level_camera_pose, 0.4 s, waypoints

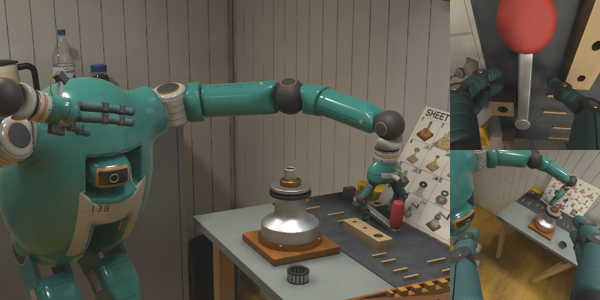R -254 332 1430, 68 38 63, 73 -34 -59, 126, tips 0 -75 146, 12 74 147, -12 74 147. L 377 624 1666, -3 99 14, -92 3 -38, 62, tips 0 40 145, 12 -39 147, -12 -39 147. Base. Camera 659, 0 26 96, 100 2 0
R436583607568538563573466441126t500500500i500500500m500500500 L594656666497599514408503462062t500500500i500500500m500500500 B500500500

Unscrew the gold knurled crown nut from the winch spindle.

R441585608581521555559475423126 L591640665498599512406502465063
